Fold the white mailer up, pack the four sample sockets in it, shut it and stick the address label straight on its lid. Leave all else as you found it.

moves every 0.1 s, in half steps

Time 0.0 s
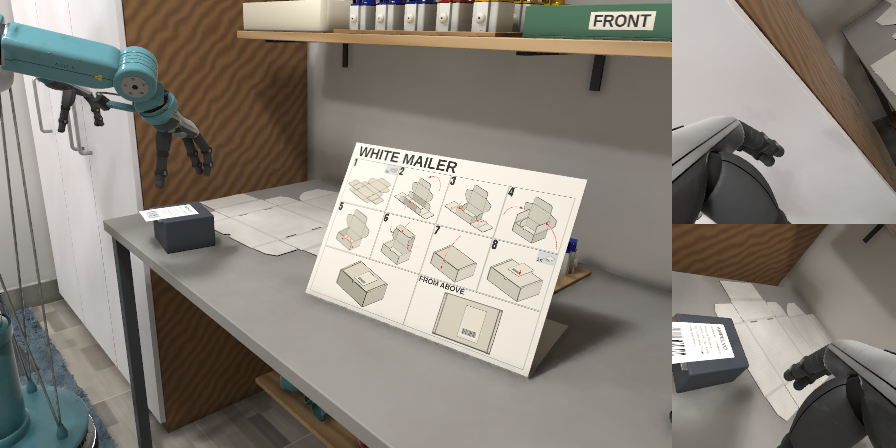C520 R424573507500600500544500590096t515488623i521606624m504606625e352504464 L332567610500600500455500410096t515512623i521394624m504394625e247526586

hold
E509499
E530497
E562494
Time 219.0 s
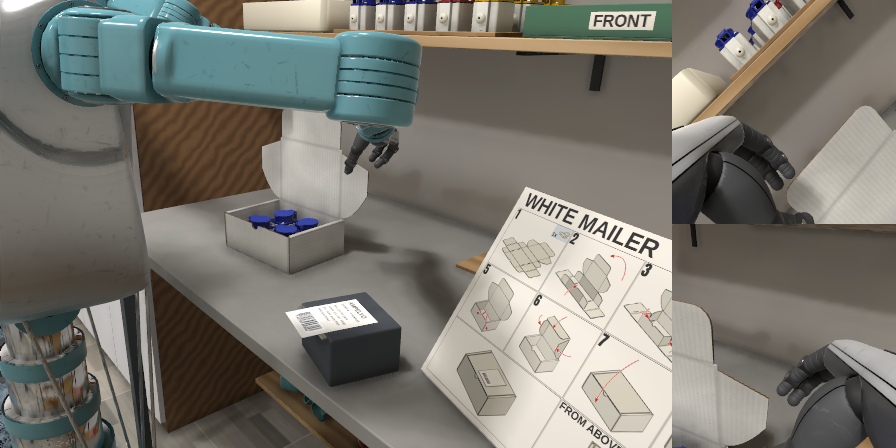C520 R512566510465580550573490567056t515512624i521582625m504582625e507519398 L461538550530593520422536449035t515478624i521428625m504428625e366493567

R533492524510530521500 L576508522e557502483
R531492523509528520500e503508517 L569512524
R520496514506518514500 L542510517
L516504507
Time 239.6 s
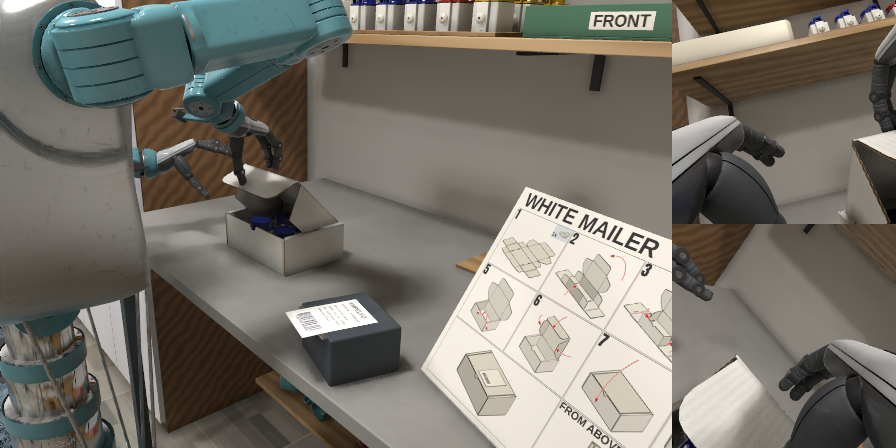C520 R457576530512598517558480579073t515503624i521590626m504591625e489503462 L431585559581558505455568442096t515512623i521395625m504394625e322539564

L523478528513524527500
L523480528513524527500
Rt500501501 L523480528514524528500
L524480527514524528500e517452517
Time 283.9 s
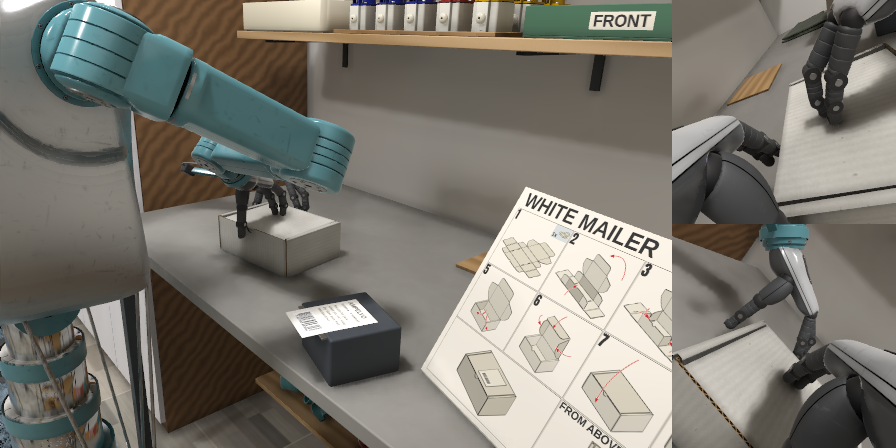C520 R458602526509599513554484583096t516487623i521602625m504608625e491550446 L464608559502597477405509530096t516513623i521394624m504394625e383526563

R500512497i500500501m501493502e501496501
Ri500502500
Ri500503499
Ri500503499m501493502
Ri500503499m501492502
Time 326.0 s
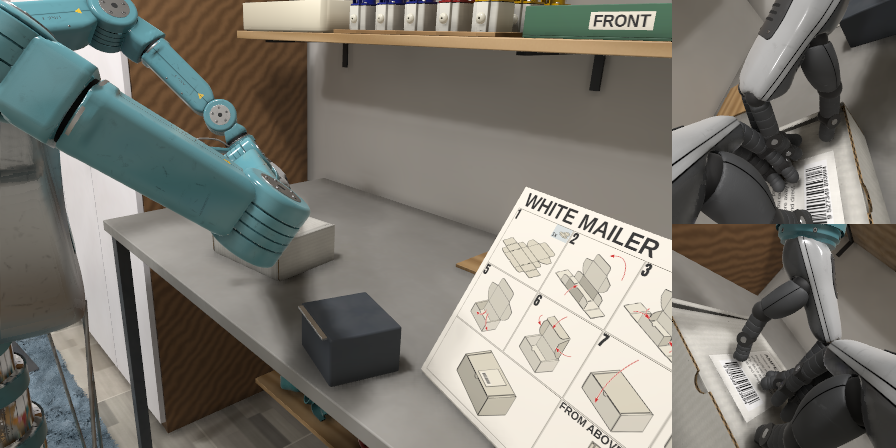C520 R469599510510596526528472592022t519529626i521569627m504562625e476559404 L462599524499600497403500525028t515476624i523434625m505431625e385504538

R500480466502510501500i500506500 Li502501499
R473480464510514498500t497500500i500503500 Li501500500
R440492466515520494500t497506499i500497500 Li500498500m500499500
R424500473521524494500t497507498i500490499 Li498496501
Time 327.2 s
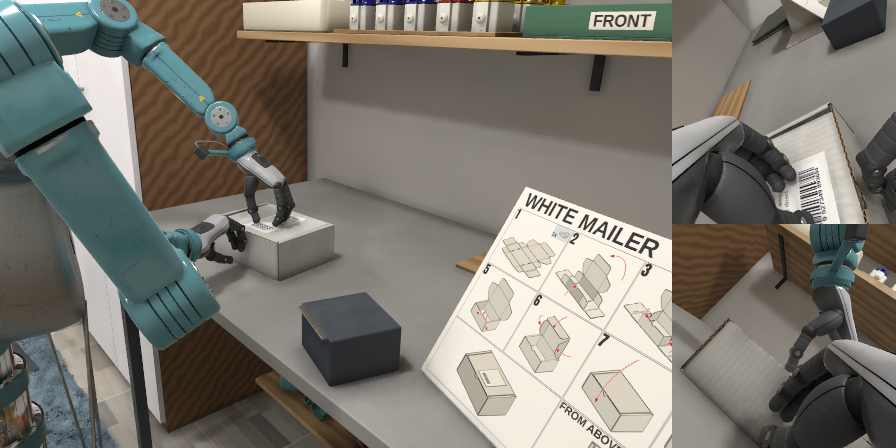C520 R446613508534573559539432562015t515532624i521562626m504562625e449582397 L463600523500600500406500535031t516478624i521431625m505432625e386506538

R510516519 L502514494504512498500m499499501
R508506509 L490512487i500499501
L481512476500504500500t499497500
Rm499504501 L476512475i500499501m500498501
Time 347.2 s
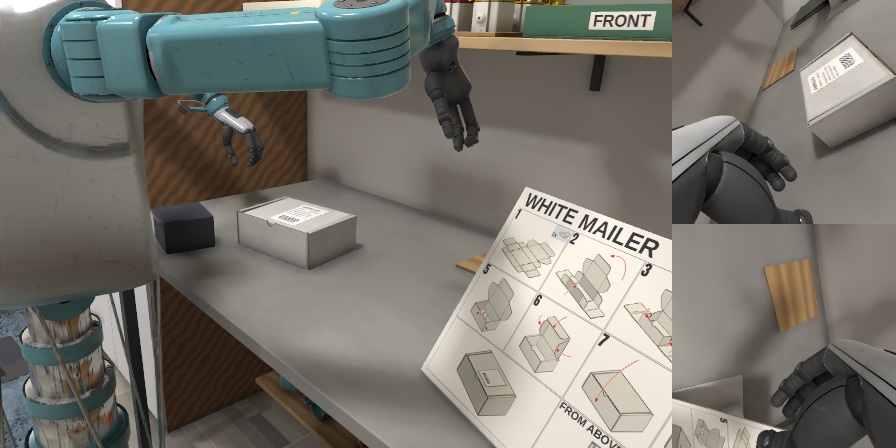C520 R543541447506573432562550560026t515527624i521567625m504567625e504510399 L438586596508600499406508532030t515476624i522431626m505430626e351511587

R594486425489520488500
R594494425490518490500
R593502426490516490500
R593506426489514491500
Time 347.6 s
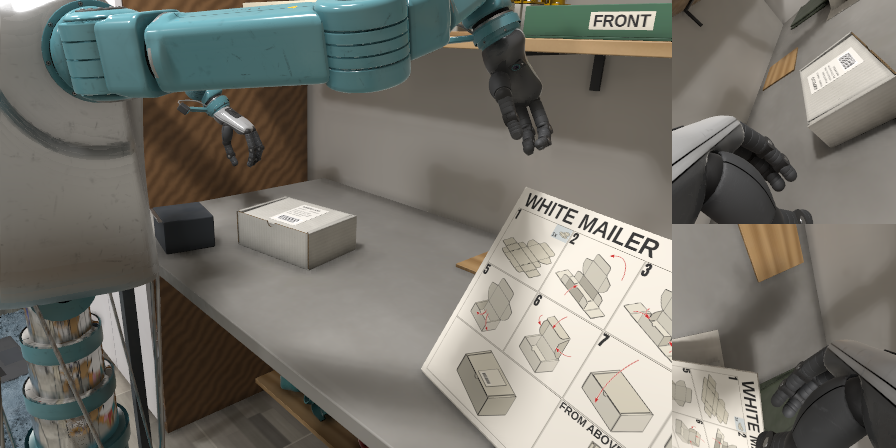C520 R562539431501568426573550547026t515526624i521567625m504567625e504508399 L439586596508600499406508532030t515476624i522431626m505430626e351511587

R592508428489514491500
R589510428492512491500
R581516429492512491500
R555526432
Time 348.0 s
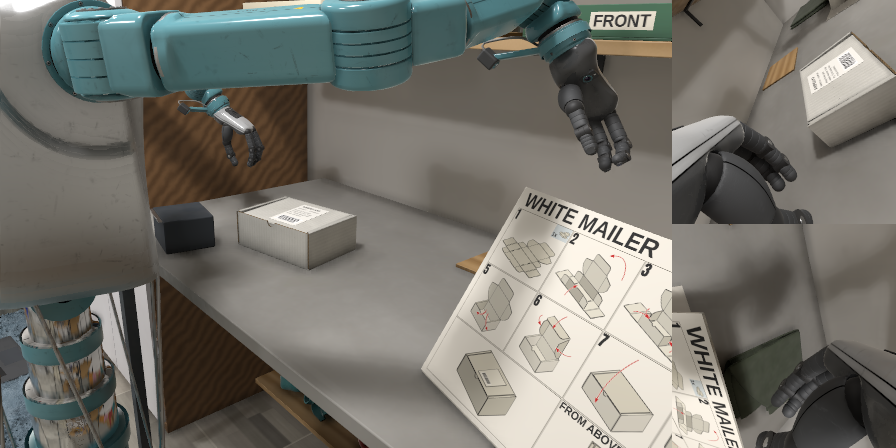C520 R580541415496563423580549536026t515526624i521567625m504567625e506509405 L439586596508600499406508532030t515476624i522431626m505430626e351511587

R529536439497502495500
R511542442498500496500e493514461
R502542447
R500526469
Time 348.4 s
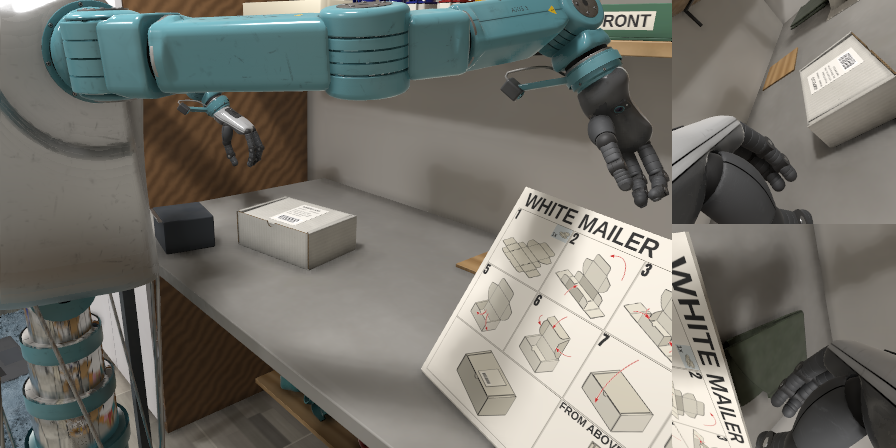C520 R584549402496562422581548534026t515526624i521567625m504567625e505511399 L439586596508600499406508532030t515476624i522431626m505430626e351511587

R500510490
hold
hold
hold
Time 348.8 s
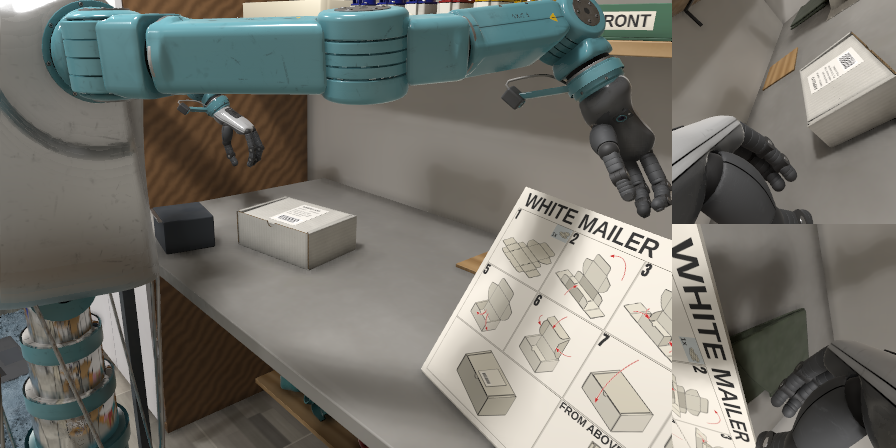C520 R584550401496562422581548534026t515526624i521567625m504567625e504512398 L438586596508600499406508532030t515476624i522431626m505430626e351511587

R498512483
R498526468
R497530462
R498528465
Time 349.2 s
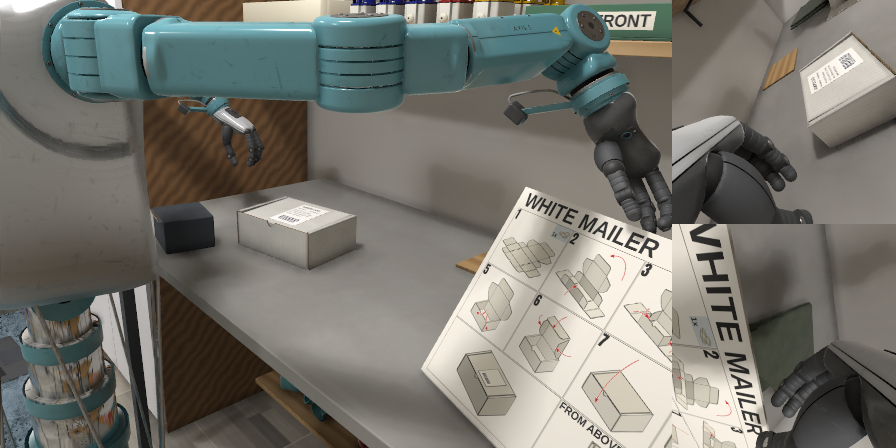C520 R583555395496562422581548534026t515526624i521567625m504567625e503514394 L439586596508600499406508532030t515476624i522431626m505430626e351511587

R498524470
R499522473
R499518476
R498518477
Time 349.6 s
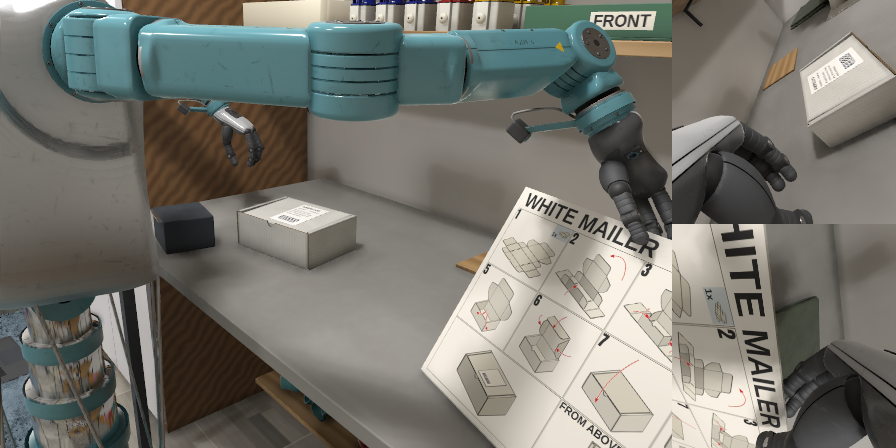C520 R583559389496562422581548534026t515526624i521567625m504567625e502515390 L439586596508600499406508532030t515476624i522431626m505430626e351511587

R500512487
R501504496
hold
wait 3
R498500499
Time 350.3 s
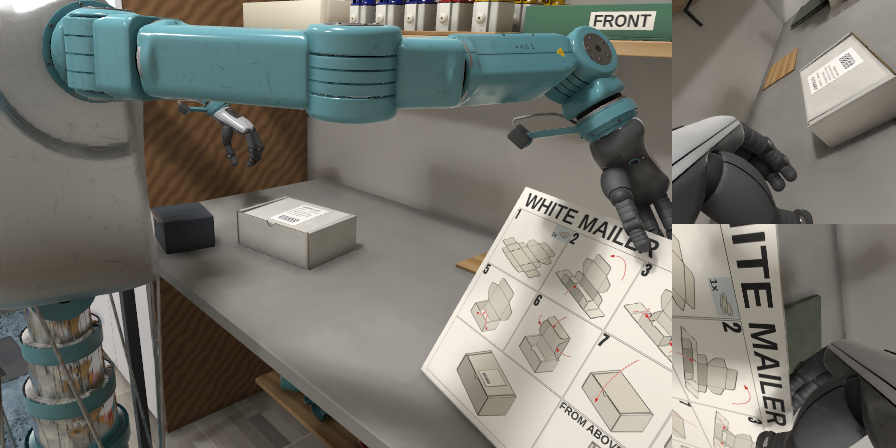C520 R583560388496562422581548534026t515526624i521567625m504567625e501516389 L439586596508600499406508532030t515476624i522431626m505430626e351511587

hold
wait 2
Rt500502500i500497500m500497500
Rt500504500i500495500m500495500
Rt500504500i500495500m500495500
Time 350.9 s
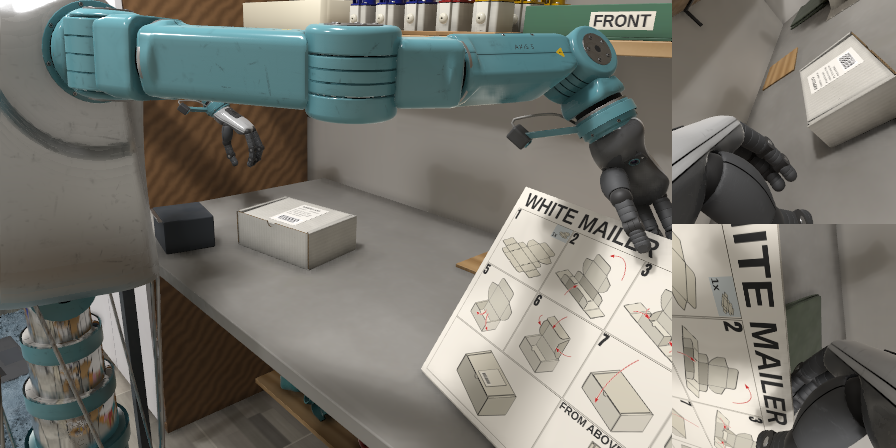C520 R583560388496562422581548534022t515528624i521565625m504565625e501516389 L439586596508600499406508532030t515476624i522431626m505430626e351511587

Rt500504500i500495500m500495500
Rt500503500i500495500m500495500
Rt500503500i500495500m500495500
Rt500503500i500495500m500495500
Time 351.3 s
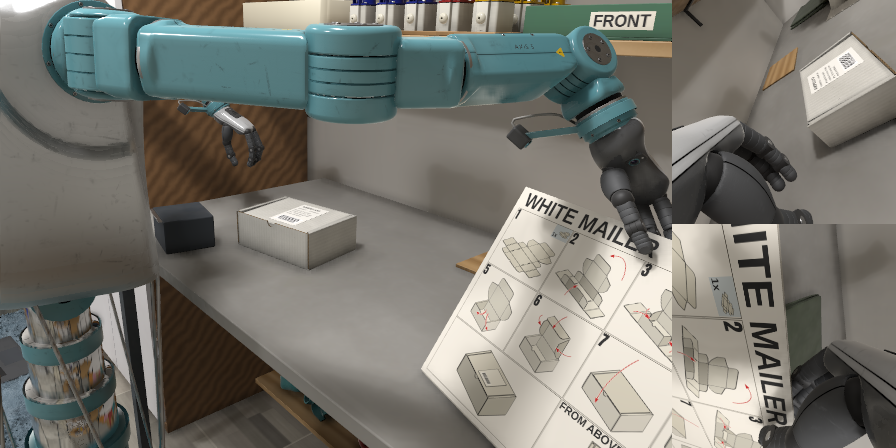C520 R583560388496562422581548534012t516532624i521559626m504558625e501516389 L439586596508600499406508532030t515476624i522431626m505430626e351511587

Rt500504500i500495500m500495500
Rt499504500i500494500m500495500
Rt499504501i500495500m500499500
Rt500504500
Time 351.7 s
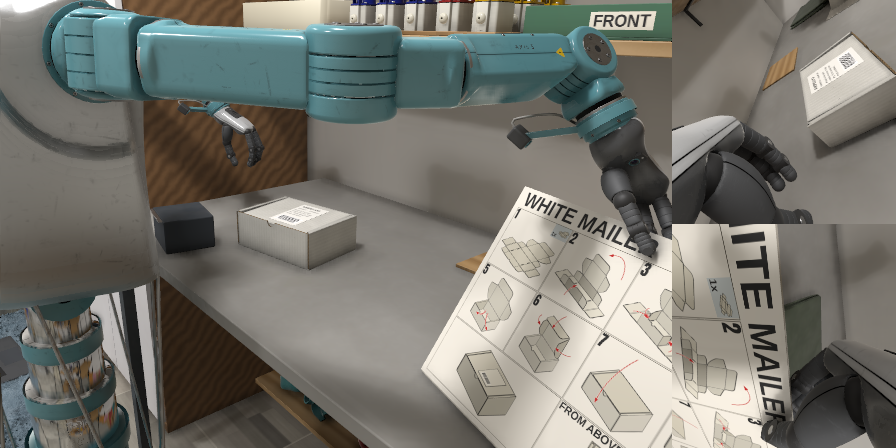C520 R583560388496562422581548534002t515536625i521553626m504554626e501516389 L439586596508600499406508532030t515476624i522431626m505430626e351511587

Rt500505500
Rt501508497i499493497m500497498
Rt503523490i498482492m500491496
Rt505536480i497473485m501486493
Rt506540476i496470483m501486492
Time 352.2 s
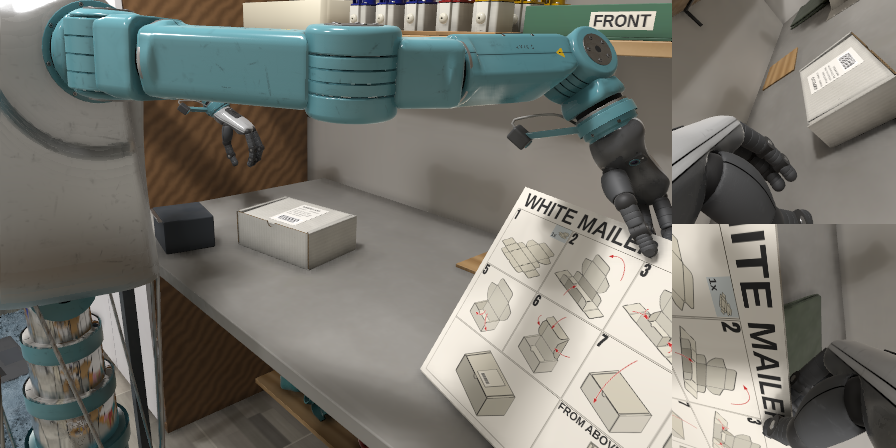C520 R583560388496562422581548534000t516540624i522551626m506552625e501516389 L439586596508600499406508532030t515476624i522431626m505430626e351511587

hold
Rm499487493
hold
R500498500
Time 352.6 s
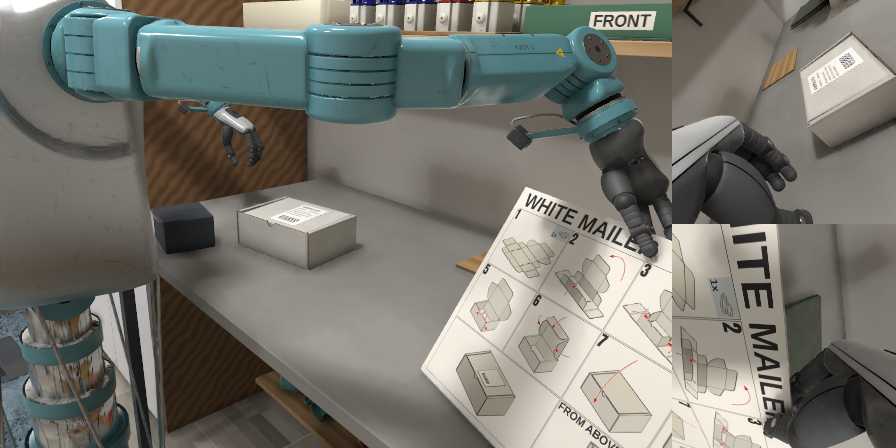C520 R583560388496562422581548534000t515540624i521551626m502552625e501516389 L439586596508600499406508532030t515476624i522431626m505430626e351511587

hold
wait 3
R498498499
R490492497
R481486492
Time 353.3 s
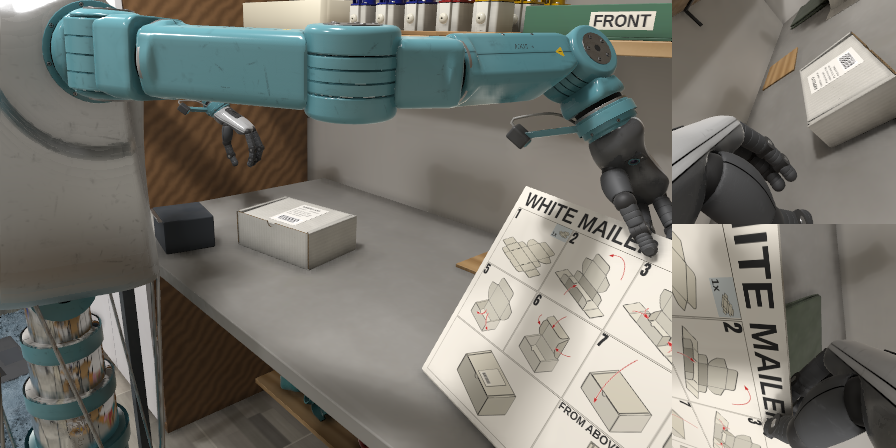C520 R582560388496562422581548534000t515540624i521551626m502552625e501516388 L439586596508600499406508532030t515476624i522431626m505430626e351511587

R476480491
R476476491
R480470499
R482466506499498502500
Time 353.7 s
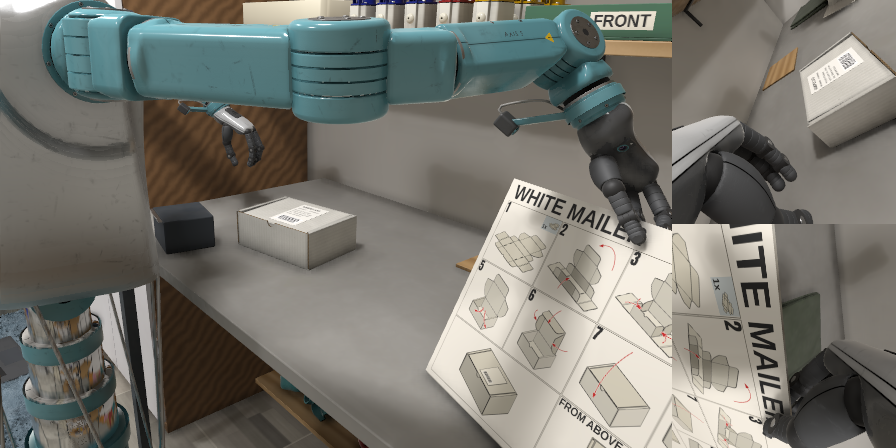C520 R578555386497562422581547534000t516540624i521551626m502551624e498514382 L439586596508600499406508532030t515476624i522431626m505430626e351511587

R481468523499496502500
R479476542500494500500t504539476i496470482
R475486560500492500500
R471494564499490502500
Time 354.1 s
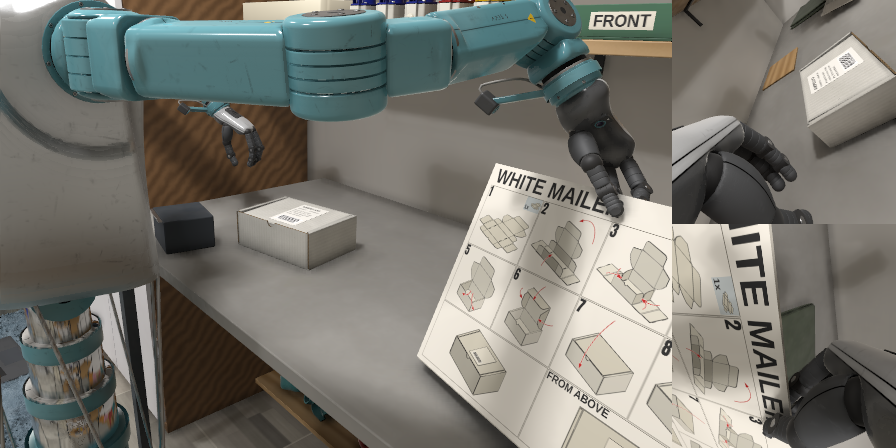C520 R573550394500562422580547538000t515540624i521551626m502550624e497514381 L439586596508600499406508532030t515476624i522431626m505430626e351511587

R470498569500488503500
R470500569502488501500e507496511
R469500567500490500500e507496513
R470498566499490502500e509496518
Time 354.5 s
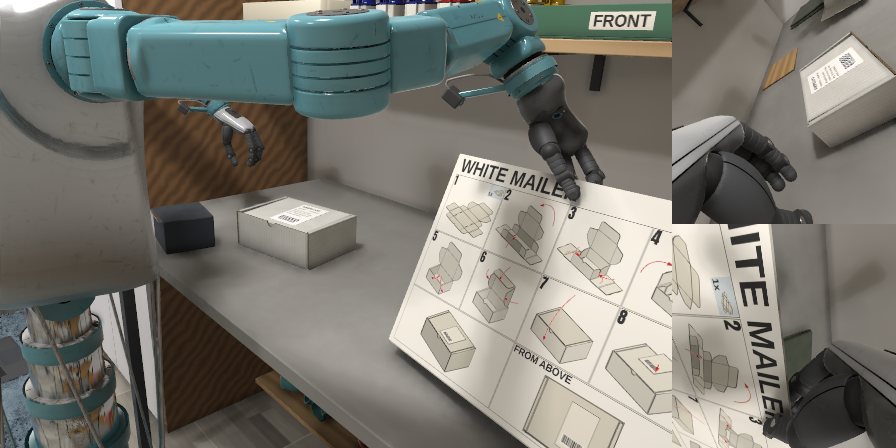C520 R567550408507562422576547544000t515540624i521551626m502550624e498513383 L439586596508600499406508532030t515476624i522431626m505430626e351511587

R470500566499488502500e509498518
R472500567500488500500e512498523
R470500566500490500500
R472498567500490503500
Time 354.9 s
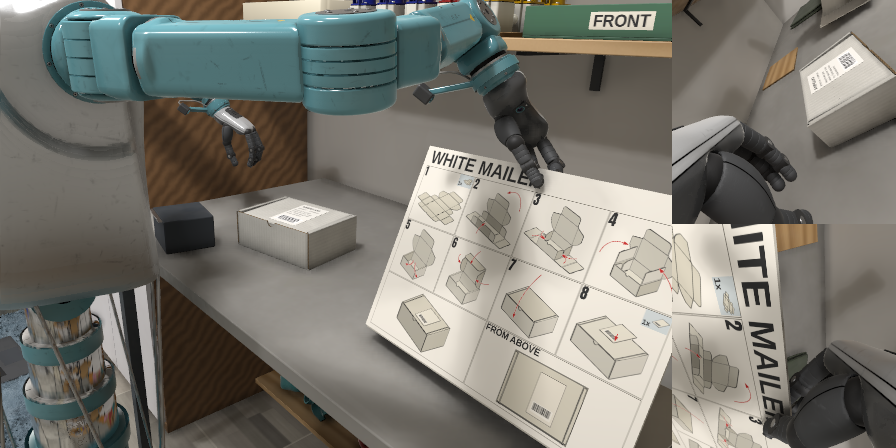C520 R562550422513562423572547550000t515540624i521551626m502550624e500513387 L439587596508600499406508532030t515476624i522431626m505430626e351511587

R469498567500488503500
R469498567500488500500
R470500566500490500500
R472500567499490502500
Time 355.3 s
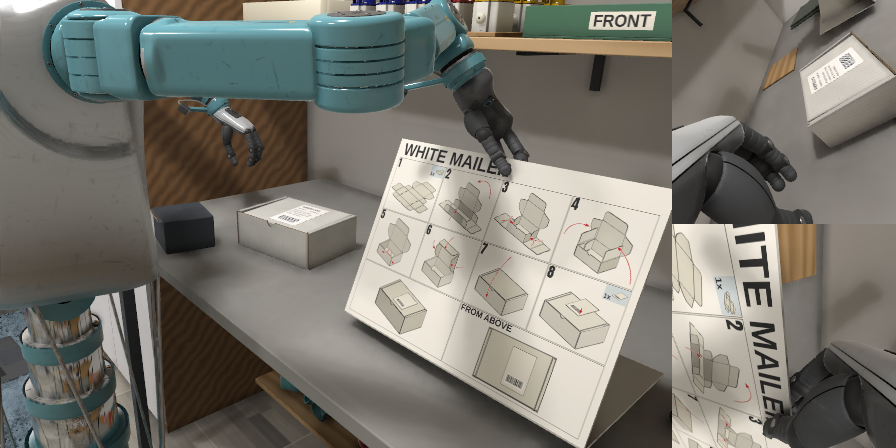C520 R555550436519562424568547556000t515540624i521551626m502550624e503513393 L439586596508600499406508532030t515476624i522431626m505430626e351511587

R472498567499490502500
R469498567499488502500e511494540
R469500567500488500500t503539477e510494542
R470498566500488500500e509496540
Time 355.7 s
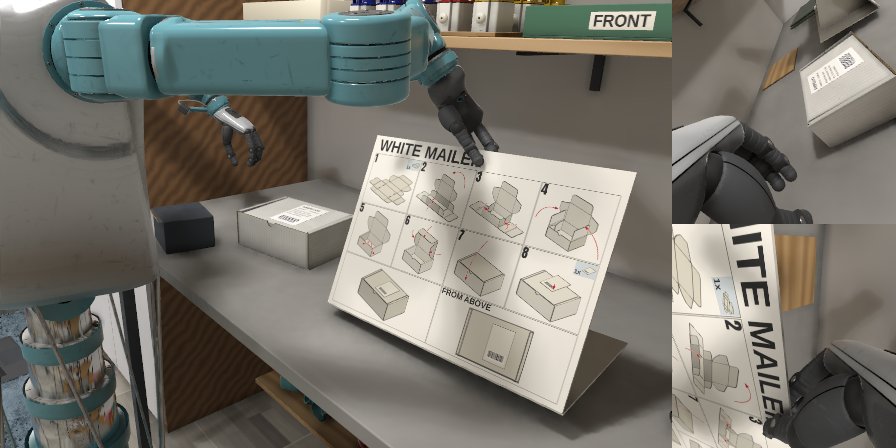C520 R549550450525562426563548561000t515539624i521551626m502550624e505513402 L439586596508600499406508532030t515476624i522431626m505430626e351511587

R470500566500490500500e509498549
R471500564499490502500
R475502557499490502500
R478504549500492500500
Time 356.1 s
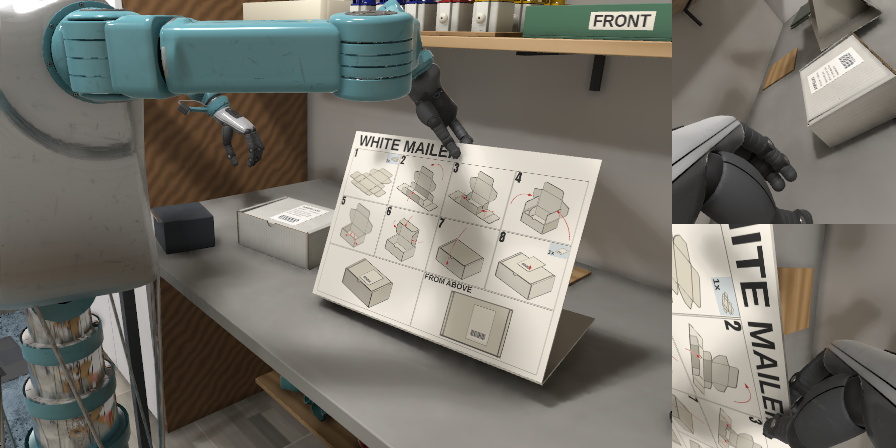C520 R544551463531562428558548566000t515539624i521551626m502550624e507513411 L439587596508600499406508532030t515476624i522431626m505430626e351511587

R480508541500492500500
R485506534500494500500
R491504521
hold
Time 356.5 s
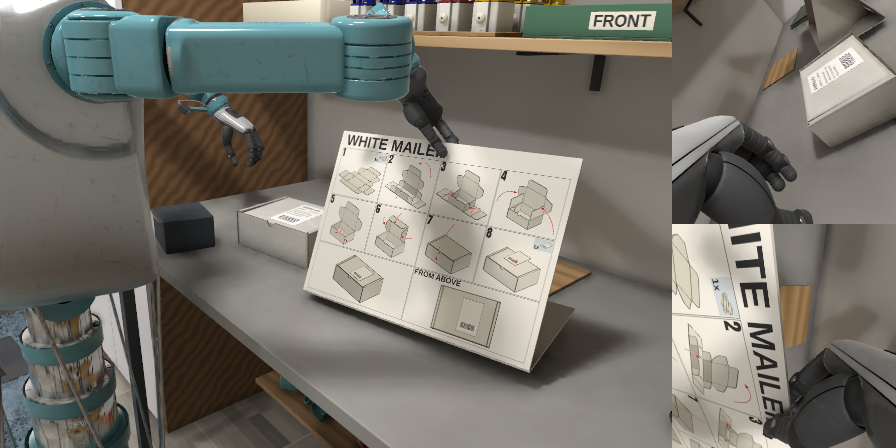C520 R541552470534562429555548568000t515539624i521551626m502550624e507514417 L439586596508600499406508532030t515476624i522431626m505430626e351511587

hold
R500498500i497469481
hold
R500504503
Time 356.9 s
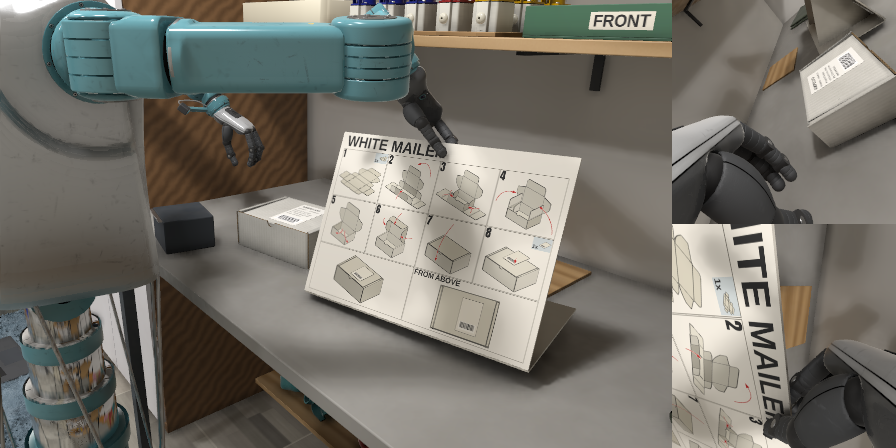C520 R541552470534562429555548568000t515540624i521551626m502550624e507514417 L439586596508600499406508532030t515476624i522431626m505430626e351511587

R500512503
R503518505
R510518510
R513514516t502539477m503488493
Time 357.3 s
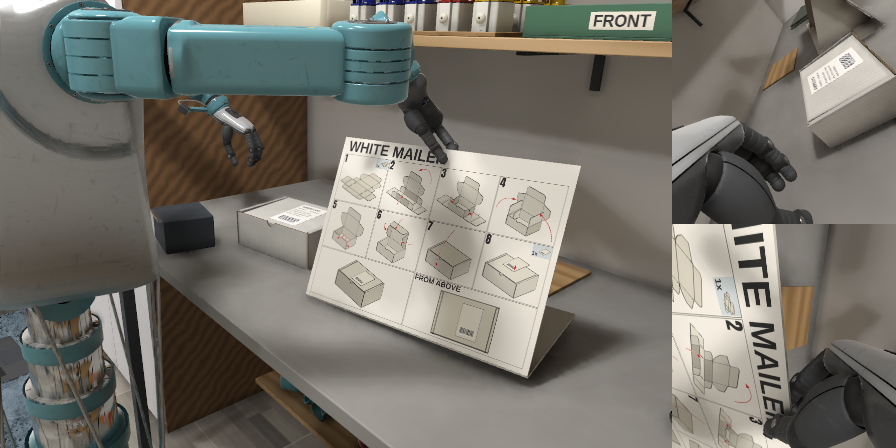C520 R542556471533562429555548568000t515540624i521551626m502550624e507515418 L439586596508600499406508532030t515476624i522431626m505430626e351511587

R513512518
R515510520
R515510520m502489494
R515510520
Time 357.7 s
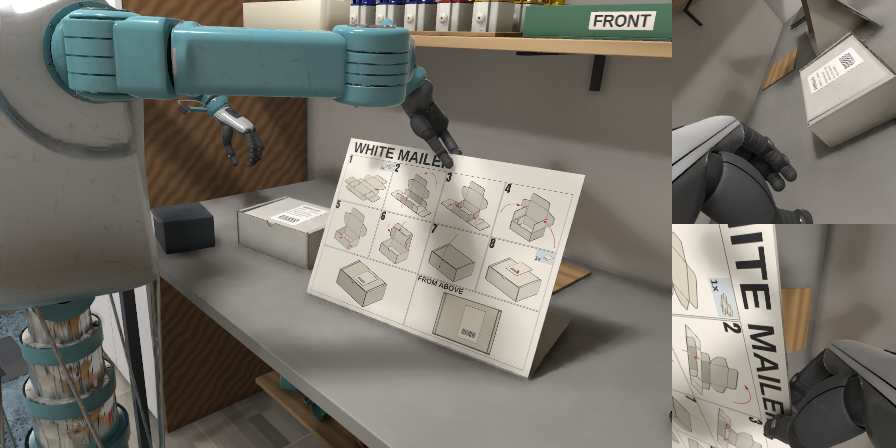C520 R545558475533562429555548568000t515540624i521551626m505551625e507516422 L439586596508600499406508532030t515476624i522431626m505430626e351511587

R513512518i497470482m500491495
R511510514500498500500m496495497
hold
Rt503539477m498490495
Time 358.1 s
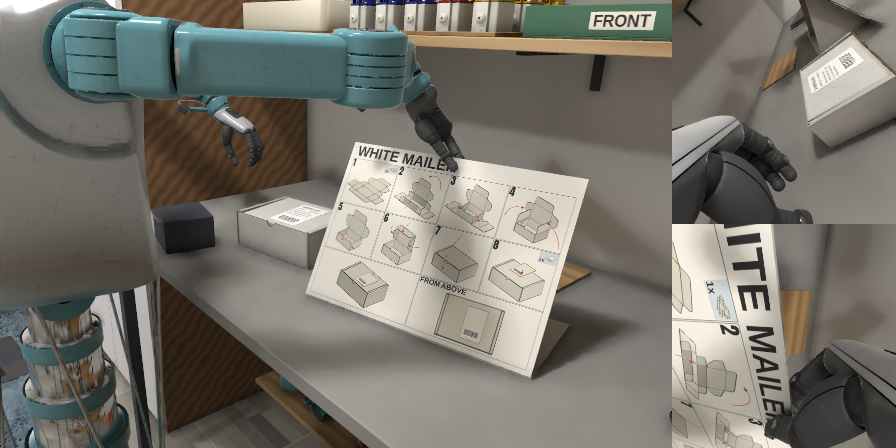C520 R547560478534562429555548568000t514540624i521551626m505552625e507517425 L439586596508600499406508532030t515476624i522431626m505430626e351511587

R499498502m500488494
hold
Rt503531485i497477488m502490495
Rt501511496i499492496m501497498
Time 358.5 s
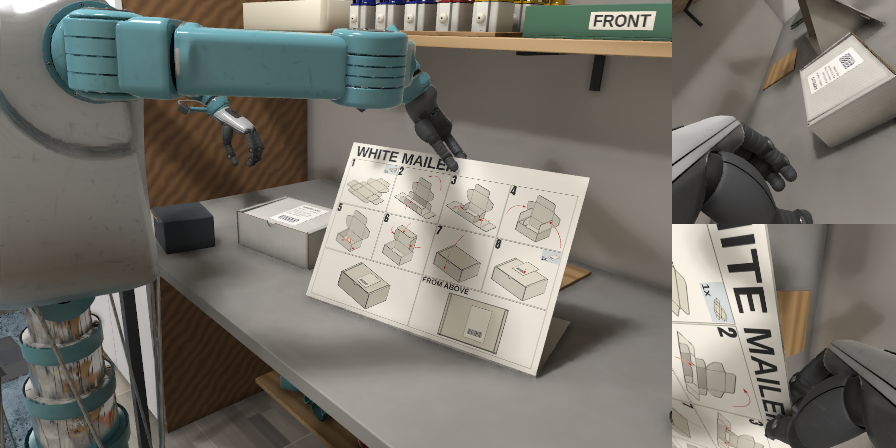C520 R547560478534562429555548568000t513540624i521551626m503552625e507517425 L439586596508600499406508532030t515476624i522431626m505430626e351511587

Rt500499500i500501500m500501500
Ri500501500m499502500
R500500500t500499500i500501500m500502500
Rt500499500i500502500m500502500
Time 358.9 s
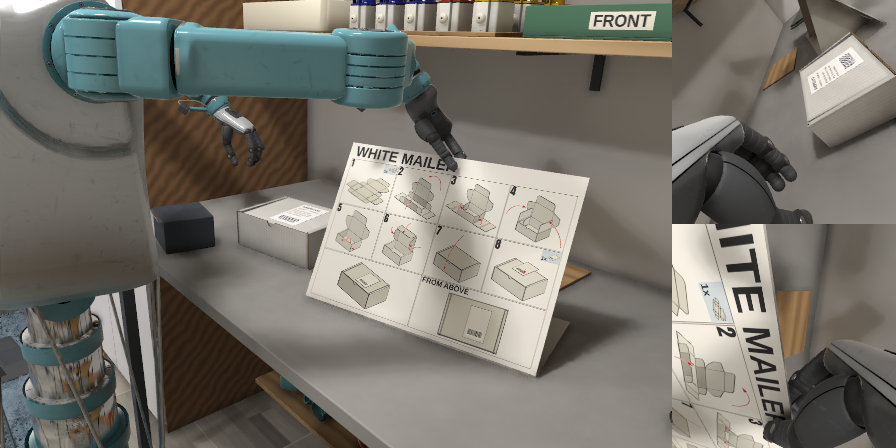C520 R547560478534562429555548568002t514537624i521553626m503555625e507517425 L439586596508600499406508532030t515476624i522431626m505430626e351511587

Rt500495500i500507500m500506500
Rt501489500i500514499m500511500
Rt501485500i500521498m500516500
Ri500515499m501513500
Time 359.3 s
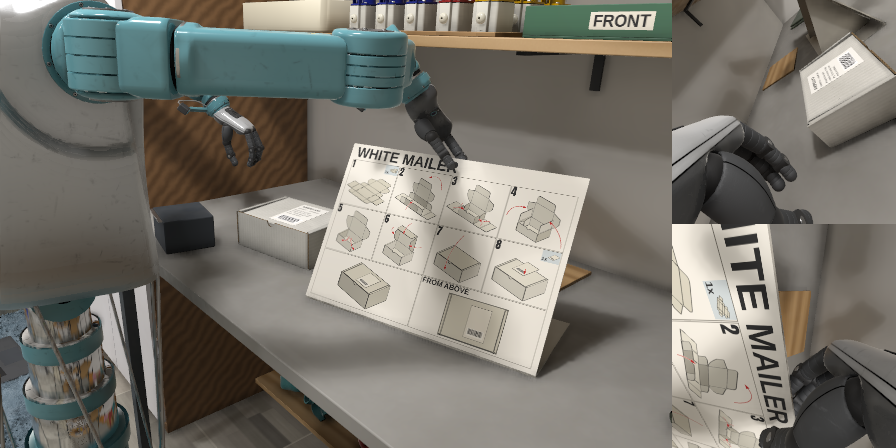C520 R547560478534562429555548568024t514528624i521567625m503566625e507517425 L439586596508600499406508532030t515476624i522431626m505430626e351511587

Rt501494500i500506500m501507500
Ri500499501
hold
hold
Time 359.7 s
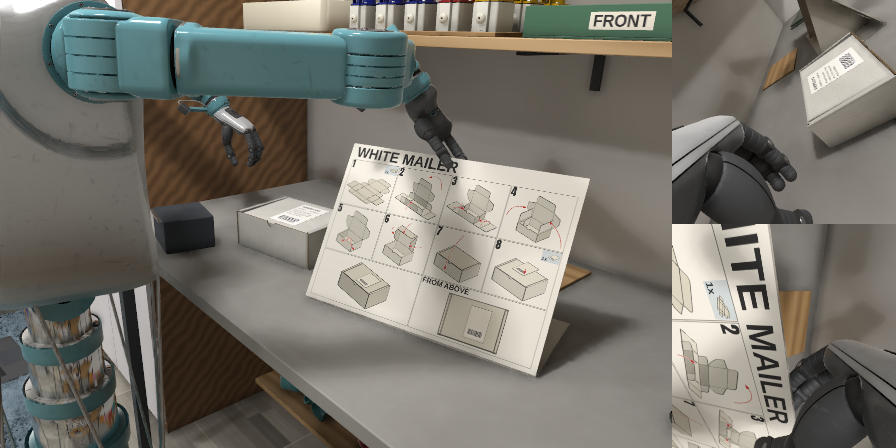C520 R547560478534562429555548568037t515522624i521573625m504573625e507517425 L439586596508600499406508532030t515476624i522431626m505430626e351511587

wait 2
R497496503
R491484518
R483468537
R478460546e494474546
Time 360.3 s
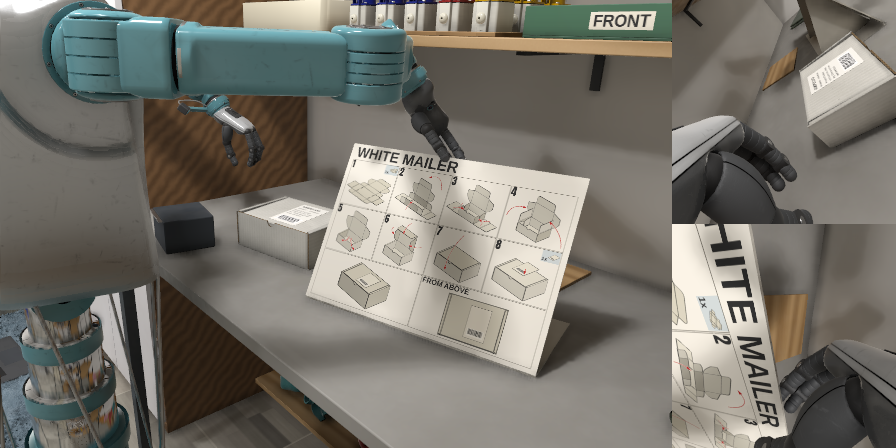C520 R545557482534562429555548568037t515521624i521572625m504573625e506516429 L439586596508600499406508532030t515476624i522431626m505430626e351511587

R477460548
R475458544
R468460536502500501500
R447462506506500502500
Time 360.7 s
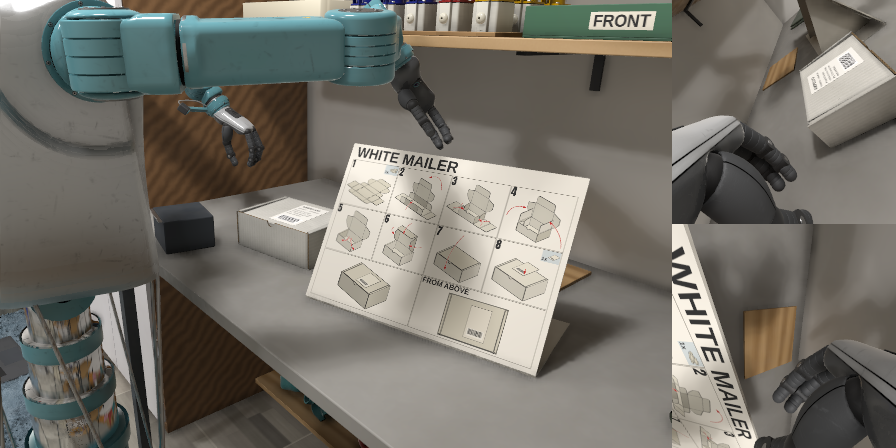C520 R540548491534562429555548569037t515522624i521572625m504573625e505511437 L439586596508600499406508532030t515476624i522431626m505430626e351511587

R427468472512502502500e508470455
R417470451513502503500e508454432
R413474445513502503500e503442430
R413474445513502506500e496438435 Le500500500
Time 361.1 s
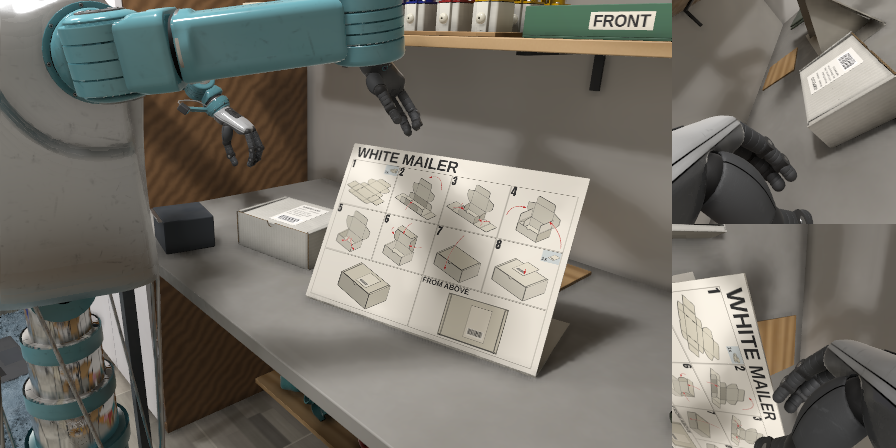C520 R524542483533569435554542573037t515522624i521572625m504573625e506503426 L439586596508600499406508532030t515476624i522431626m505430626e351511587

R415474446513502506500e489438440
R413476445513502506500e482434442
R418478449512504504500e480440448
R447486467e486460466
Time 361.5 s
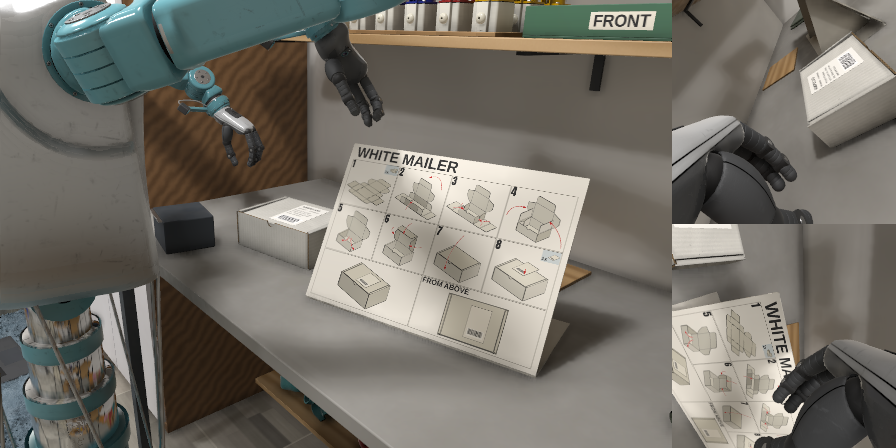C520 R506537473531575442554536576037t515522624i521572625m504573625e503490414 L439586596508600499406508532030t515476624i522431626m505430626e351511587

R480496486502502504500e493486489
Re498496496
hold
hold
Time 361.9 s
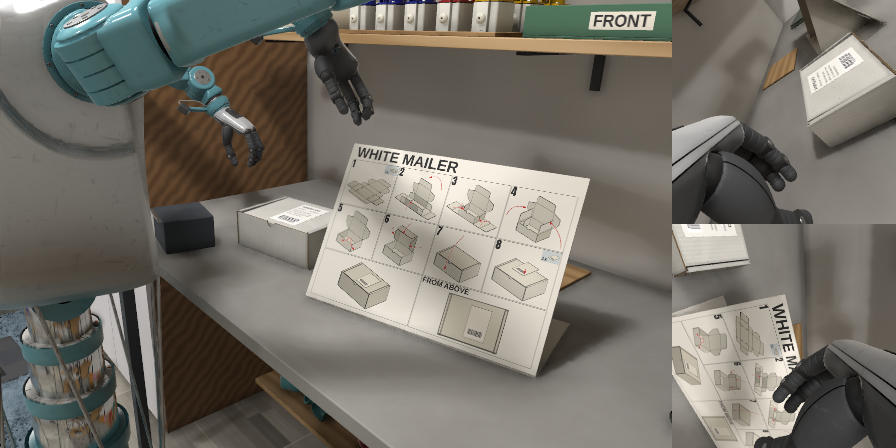C520 R503537471529576442554536576037t515522624i521572625m504573625e502488413 L439586596508600499406508532030t515476624i522431626m505430626e351511587

hold
hold
hold
hold
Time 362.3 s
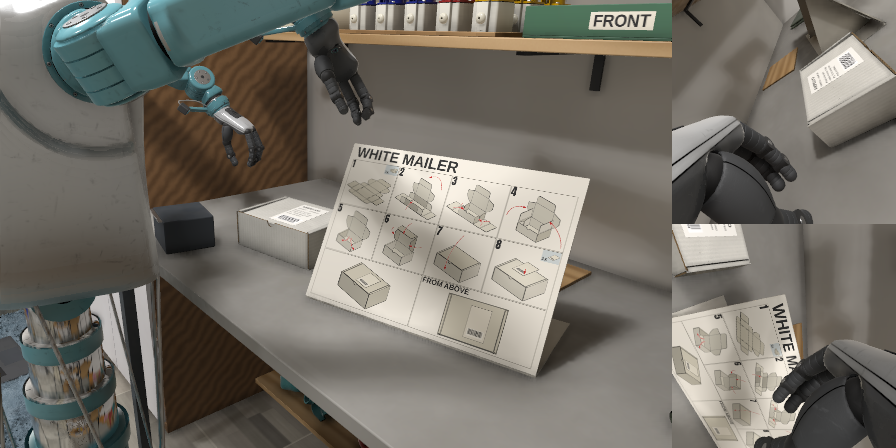C520 R503537471529576442554536576037t515522624i521572625m504573625e502488413 L439586596508600499406508532030t515476624i522431626m505430626e351511587

hold
hold
hold
hold
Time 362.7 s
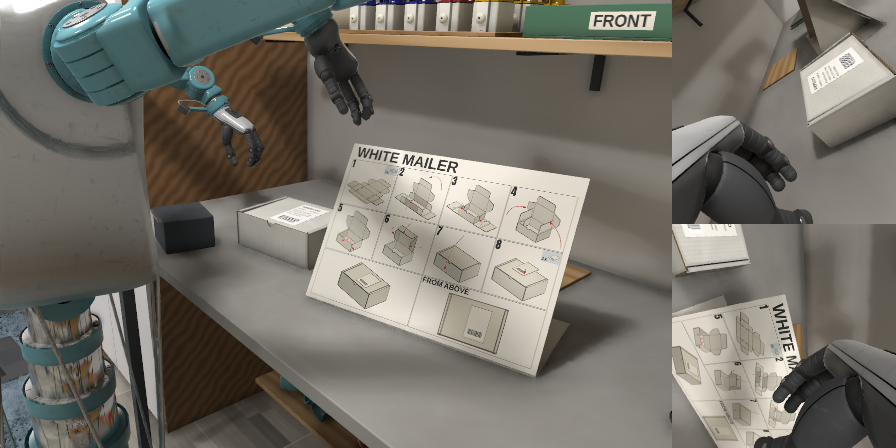C520 R503537471529576442554536576037t515522624i521572625m504573625e502488413 L439586596508600499406508532030t515476624i522431626m505430626e351511587

done
